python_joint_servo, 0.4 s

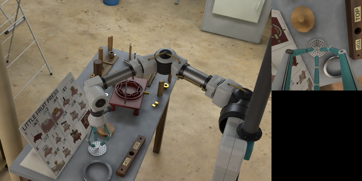R joints 96 22 -105 72 -83 77 97, 611 -32 49, 0 0 -100, -67 74 0, 29, tips 0 -20 199, 18 11 199, -18 11 199. Torso joints 333. Base. Camera 103 976 1378, 24 -71 -66, -92 -37 7
arm.servo_j([1.682, 0.379, -1.840, 1.258, -1.445, 1.350, 1.693])
arm.gripper.move(0.029)
arm.move_thumb(0.000, -0.020, 0.199)
arm.move_index(0.018, 0.011, 0.199)
arm.move_middle(-0.018, 0.011, 0.199)
torso.move(0.333)
base.move(0.000, 0.000, 0.000)

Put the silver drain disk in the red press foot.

arm.servo_j([1.660, 0.376, -1.848, 1.253, -1.458, 1.328, 1.693])
arm.move_index(0.017, 0.010, 0.200)
arm.move_middle(-0.017, 0.010, 0.200)
